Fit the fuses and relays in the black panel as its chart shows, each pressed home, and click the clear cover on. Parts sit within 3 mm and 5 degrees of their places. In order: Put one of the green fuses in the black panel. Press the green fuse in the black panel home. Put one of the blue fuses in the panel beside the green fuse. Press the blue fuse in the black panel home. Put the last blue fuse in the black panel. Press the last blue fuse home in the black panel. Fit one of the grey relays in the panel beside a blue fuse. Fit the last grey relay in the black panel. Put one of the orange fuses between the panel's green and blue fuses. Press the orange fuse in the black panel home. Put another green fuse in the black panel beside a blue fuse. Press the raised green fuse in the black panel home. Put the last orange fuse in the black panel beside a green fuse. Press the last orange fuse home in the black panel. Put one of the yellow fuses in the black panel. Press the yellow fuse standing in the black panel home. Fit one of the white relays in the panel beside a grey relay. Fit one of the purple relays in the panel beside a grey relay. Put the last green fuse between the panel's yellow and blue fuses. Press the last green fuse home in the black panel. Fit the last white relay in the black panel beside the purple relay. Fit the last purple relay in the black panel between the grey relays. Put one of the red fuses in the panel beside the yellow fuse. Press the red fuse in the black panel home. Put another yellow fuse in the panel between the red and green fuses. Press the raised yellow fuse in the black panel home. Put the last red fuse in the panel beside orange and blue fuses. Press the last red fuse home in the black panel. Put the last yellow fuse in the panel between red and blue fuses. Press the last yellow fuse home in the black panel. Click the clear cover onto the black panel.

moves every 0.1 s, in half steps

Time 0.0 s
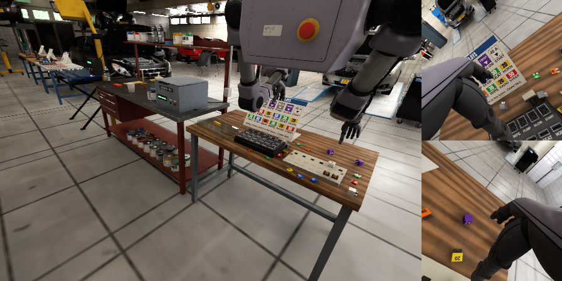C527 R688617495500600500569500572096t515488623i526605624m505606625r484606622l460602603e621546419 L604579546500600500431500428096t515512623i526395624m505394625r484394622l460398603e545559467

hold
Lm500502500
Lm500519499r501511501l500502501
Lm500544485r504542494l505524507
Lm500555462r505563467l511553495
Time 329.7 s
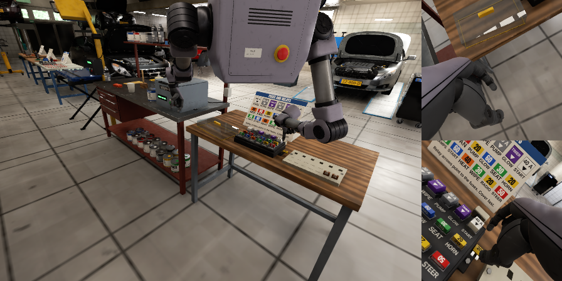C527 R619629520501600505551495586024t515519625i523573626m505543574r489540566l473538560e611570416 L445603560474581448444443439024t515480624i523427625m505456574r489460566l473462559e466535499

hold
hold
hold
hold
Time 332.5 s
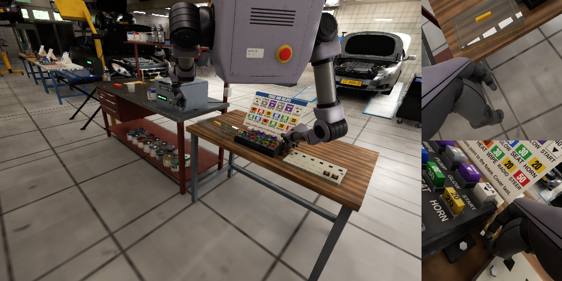C527 R627654522500600505530495595000t515537624i521556626m505543575r489540567l473537560e615571423 L448603561473582449444444440024t515480624i523427625m505456574r489460566l473462559e468535498

R503500504
hold
hold
R500500500
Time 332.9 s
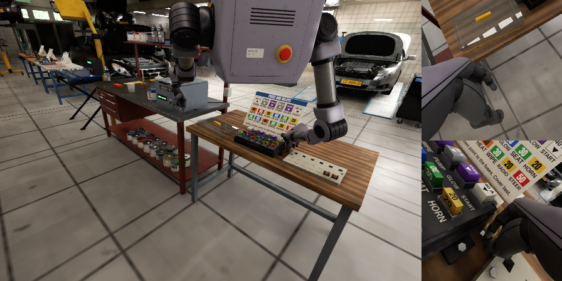C527 R627654523500600505530495595000t515537624i521556626m505543575r489540567l473537560e615571424 L448603561473582449444444440024t515480624i523427625m505456574r489460566l473462559e468535498

hold
R498500500
R496500501
hold
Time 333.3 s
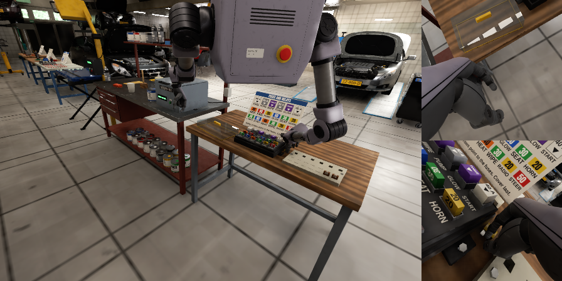C527 R627654523500600505530495595000t515537624i521556626m505543575r489540567l473537560e615572424 L448603561473582449444444440024t515480624i523427625m505456574r489460566l473462559e468535498

hold
hold
hold
R498500500500500508500
R498500502499498518500
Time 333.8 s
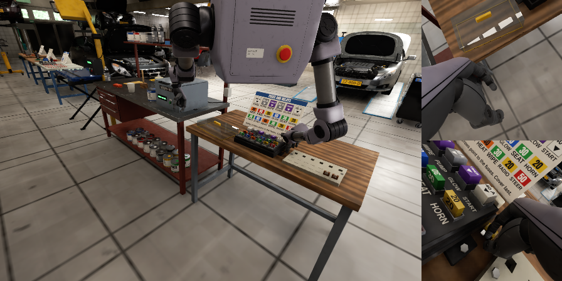C527 R626654523495600505530496595000t515537624i521556626m505543575r489540567l473537560e615571424 L447603561473582449444444440024t515480624i523427625m505456574r489460566l473462559e468535498

R503500504498498523500
R503498506498500521500
R503498506501500514500
R507500507
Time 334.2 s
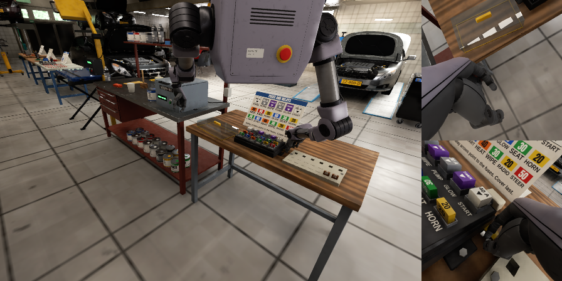C527 R627653524482598505529500596000t515537624i521556626m505543575r489540567l473537560e620570426 L448603561473582449444444440024t515480624i523427625m505456574r489460566l473462559e468535498

R512502508
R514500511
R515500513
R515500513
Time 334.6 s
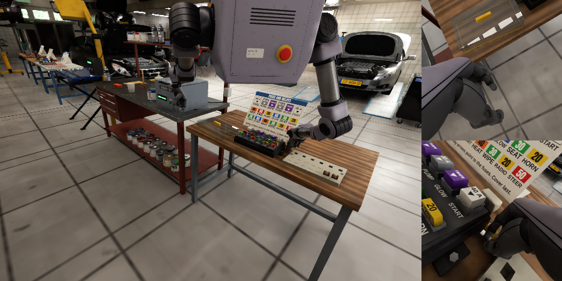C527 R630654526482598505529500596000t515537624i521556626m505543575r489540567l473537560e622570428 L448603561473582449444444440024t515480624i523427625m505456574r489460566l473462559e468535498

R510500508
hold
hold
hold
R502500502
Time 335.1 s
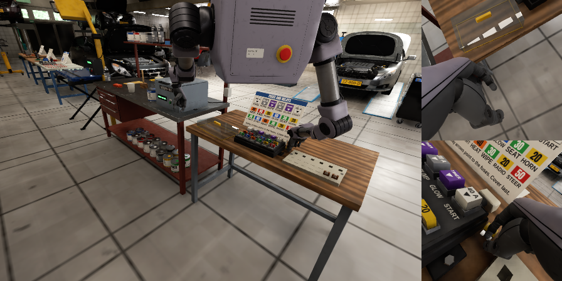C527 R631654527482598505529500596000t515537624i521556626m505543575r489540567l473537560e623570429 L448603561473582449444444440024t515480624i523427625m505456574r489460566l473462559e468535498

R505500505
R510500510
R515500513
R514498511
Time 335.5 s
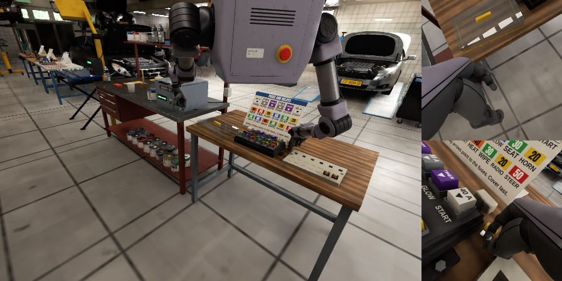C527 R633654529482598505529500596000t515537624i521556626m505543575r489540567l473537560e624569431 L448603561473582449444444440024t515480624i523427625m505456574r489460566l473462559e468535498

R510500510
R505500505
R502500502
hold
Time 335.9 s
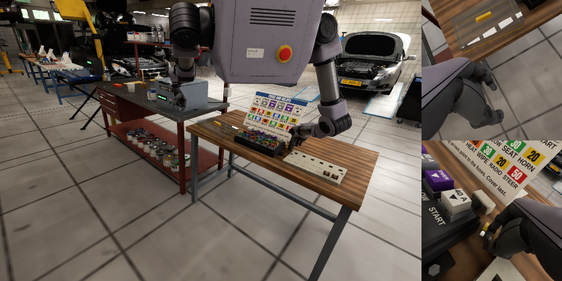C527 R634654530482598505529500596000t515537624i521556626m505543575r489540567l473537560e624569433 L448603561473582449444444440024t515480624i523427625m505456574r489460566l473462559e468535498

hold
R500498500
R498490500t500496500i500504500
R498482498t500493500i501507500
R498468498t500490500i501510500
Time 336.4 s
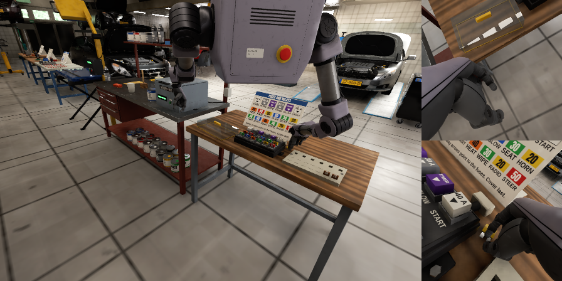C527 R634651530482598505530500596002t515534624i521559626m505543575r489540567l473537560e625569432 L448603561473582449444444440024t515480624i523427625m505456574r489460566l473462559e468535498

R500460500498496498500t500489500i501511500
R500470508490480492500t500489500i501511500
R501484514483460487500
R498488521481446485500
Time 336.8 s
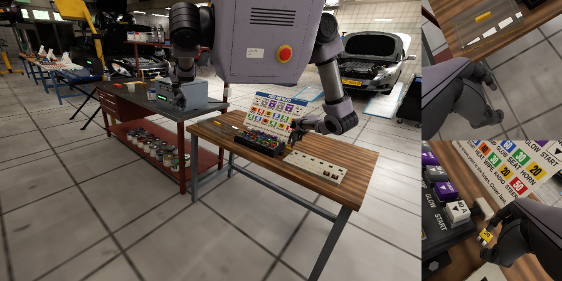C527 R634646531488599496515506599021t515521624i523572626m505543575r489540567l473537560e630567433 L447603561473582449444444440024t515480624i523427625m505456574r489460566l473462559e468535498

R500488520484440489500
R499490516489436494500
R501490516493434495500
R503490514500434500500
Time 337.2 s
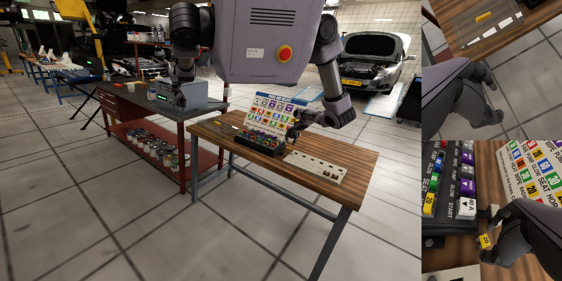C527 R634643534500599485469515594023t515520624i523573626m505543575r489540567l473537560e634564444 L448603561473582449444444440024t515480624i523427625m505456574r489460566l473462559e468535498

R502490512505434505500
R504490509511436506500
R504490509516442507500
R503494506516456507500
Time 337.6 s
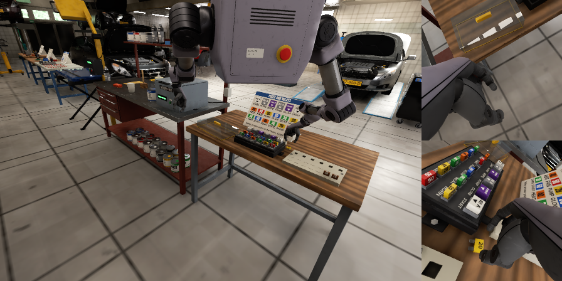C527 R635641537502600493429506570023t515520624i523573626m505543575r489540567l473537560e638561452 L448603561473582449444444440024t515480624i523427625m505456574r489460566l473462559e468535498

R503496506514468508500
R502498502507484505500
hold
hold
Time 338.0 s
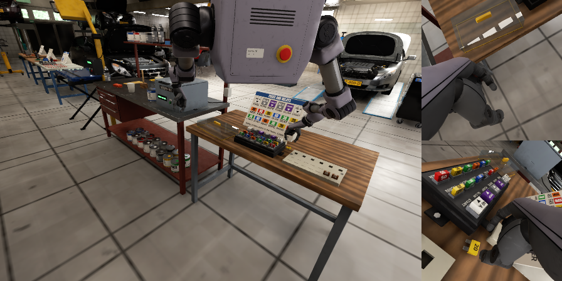C527 R635641538499600500419500559023t515520624i523573626m505543575r489540567l473537560e640559455 L448603561473582449444444440024t515480624i523427625m505456574r489460566l473462559e468535498

hold
R500524500
R500546498
R496552499
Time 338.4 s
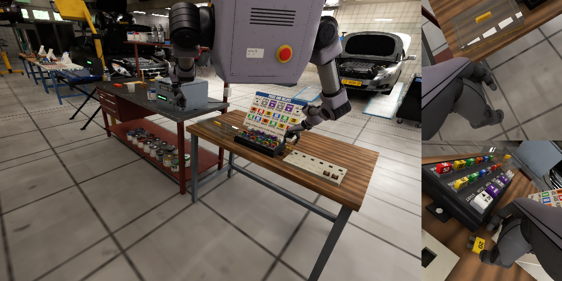C527 R635647538499600500419500559023t515520624i523573626m505543575r489540567l473537560e637561457 L447603561473582449444444440024t515480624i523427625m505456574r489460566l473462559e468535498

R500544500
R502534500
R500524500
R500518500
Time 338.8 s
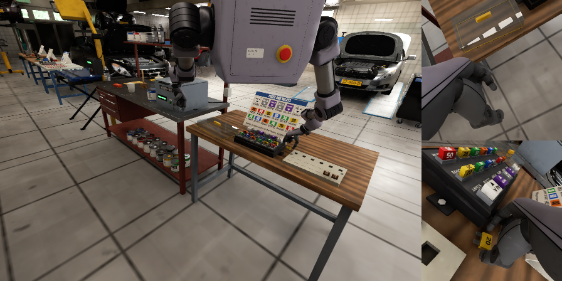C527 R635654538499600500419500559023t515520624i523573626m505543575r489540567l473537560e632562463 L448603561473582449444444440024t515480624i523427625m505456574r489460566l473462559e468535498

R500514500
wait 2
Rt499502500i500499500
R500508498t499506500i500495500
hold
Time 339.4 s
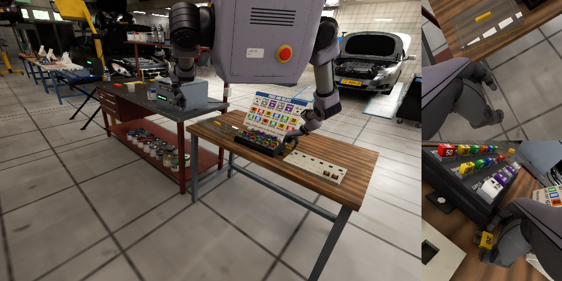C527 R635654538499600499419500559022t516520625i523572626m505543575r489540567l473537560e631562464 L448603561473582449444444440024t515480624i523427625m505456574r489460566l473462559e468535498

Rt499505500
Rt499505500i500495500
Rt499505500
Rt499506500
Rt499509498i499492498m500500499r500500499l500501499
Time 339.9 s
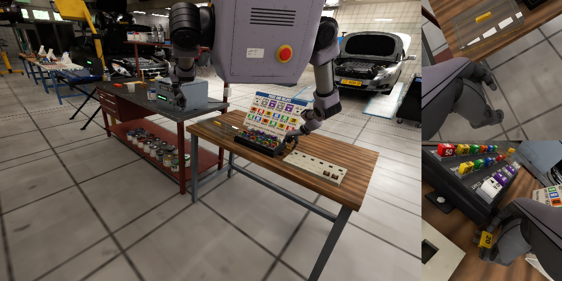C527 R636654538500600499419500559018t516523625i522568626m505543575r489540567l473537560e631562464 L448603561473582449444444440024t515480624i523427625m505456574r489460566l473462559e468535498

R497510496502500500500t500517496i499485496m500500497r500500497l500500498
Rt500518495i499485495l500500497
R494506499t500519495i499485495m500500497r500500497
R494500499i499486495m500500497r500500497l500500498
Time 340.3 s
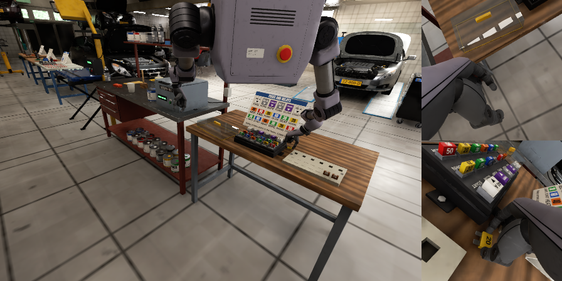C527 R636654538500600499419501559013t515525624i522563625m505543572r489540563l473537557e631563464 L448603561473582449444444440024t515480624i523427625m505456574r489460566l473462559e468535498

R496492499t502517496i499487496m500500497r500500497l500500498
R498480498t504515496i499488496m500500497r500500497l500500498
R502466498500498500500t504514497i499489496m500500497r500500497l500500498
R500440488500488498500t504511498i499490497m500500497l500501498
